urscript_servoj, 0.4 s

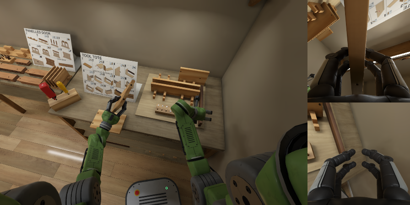R joints -4 -19 31 90 -9 -113 154, 440 -352 955, 15 -72 -68, -53 -64 55, 14, tips 18 -15 147, 18 15 146, -18 15 146, -18 -15 146. L joints 9 -31 69 21 148 -65 118, 577 116 1009, 85 -50 16, 37 78 51, 9, tips 18 12 146, 18 -13 146, -18 -13 146, -18 12 145. Torso joints 828. Base. Camera 102 -10 1662, 55 -7 -83, -13 -99 0
servoj([-0.0768, -0.3334, 0.5426, 1.5752, -0.1617, -1.9783, 2.6834]) # right
rq_move(226) # right
set_thumb([0.018, -0.015, 0.147]) # right
set_index([0.018, 0.015, 0.146]) # right
set_middle([-0.018, 0.015, 0.146]) # right
set_ring([-0.018, -0.015, 0.146]) # right
servoj([0.1570, -0.5423, 1.2049, 0.3620, 2.5800, -1.1373, 2.0603]) # left
rq_move(238) # left
set_thumb([0.018, 0.012, 0.146]) # left
set_index([0.018, -0.013, 0.146]) # left
set_middle([-0.018, -0.013, 0.146]) # left
set_ring([-0.018, 0.012, 0.145]) # left
set_torso([0.828])
set_base([0.000, 0.000, 0.0000])

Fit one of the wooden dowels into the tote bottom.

servoj([-0.0659, -0.1822, 0.5419, 1.4238, 0.1115, -1.9358, 2.7621]) # right
servoj([0.0126, -0.6627, 1.2661, 0.3731, 2.7555, -0.8588, 2.1922]) # left
rq_move(255) # left
set_thumb([0.018, -0.023, 0.123]) # left
set_index([0.018, 0.034, 0.108]) # left
set_middle([-0.018, 0.036, 0.107]) # left
set_ring([-0.018, -0.033, 0.110]) # left
